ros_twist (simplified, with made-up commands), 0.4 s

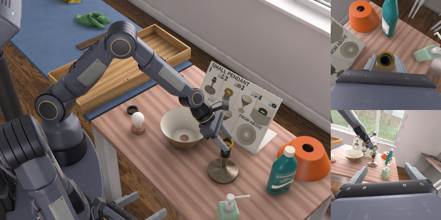R 293 -259 338, 86 47 -17, 50 -80 34, 110. L 630 43 179, 54 -31 -78, -51 -86 0, 50. Base. Camera 210 -896 1323, 15 70 -70, 98 -21 0

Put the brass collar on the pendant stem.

right_twist: {linear: {x: 0.000, y: 0.000, z: 0.000}, angular: {x: 0.00, y: 0.00, z: 0.00}}
right_gripper: {position: 0.110}
left_twist: {linear: {x: 0.000, y: 0.002, z: -0.003}, angular: {x: 0.00, y: 0.00, z: 0.00}}
left_gripper: {position: 0.040}
cmd_vel: {linear: {x: 0.000, y: 0.000}, angular: {z: 0.000}}
